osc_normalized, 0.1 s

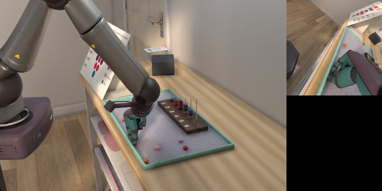R 415 88 21, 0 0 -100, -37 93 0, 3, tips 15 33 125, 16 59 126, 6 43 73, -10 40 65, -21 40 59. Camera 521 -921 598, -6 92 -39, 100 4 -5

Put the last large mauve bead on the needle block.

[0.007, 0.002, 0.028, 0.000, 0.000, 0.000, 1.00, 0.000, 0.000, 0.000, 0.000, 0.000, 0.000, 0.000, 0.000, 0.000, 0.000, 0.000, 0.000, 0.000, 0.000, 0.000]
